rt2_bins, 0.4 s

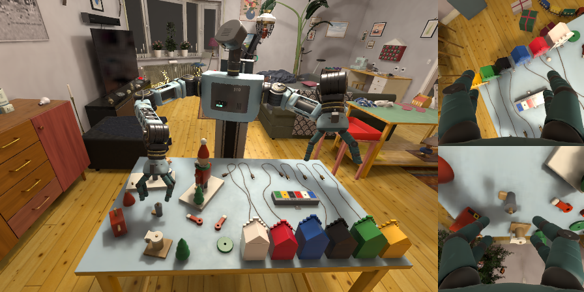R 646 -158 104, 39 8 -92, -22 98 0, 68, tips 19 -42 131, 19 42 131, -19 42 131, -19 -42 131. L 551 385 303, 46 12 -88, -20 -95 -23, 112, tips 19 66 131, 19 -66 131, -19 -66 131, -19 66 131. Base. Camera 1108 142 607, -86 -16 -49, -21 98 5

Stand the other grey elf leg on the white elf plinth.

0 128 128 127 128 128 128 101 128 128 128 128 128 128 128 128 128 128 128 128 128 128 128 128 128 128 0 128 128 128 128 128 128 128 128 128 128 128 128 128 128 128
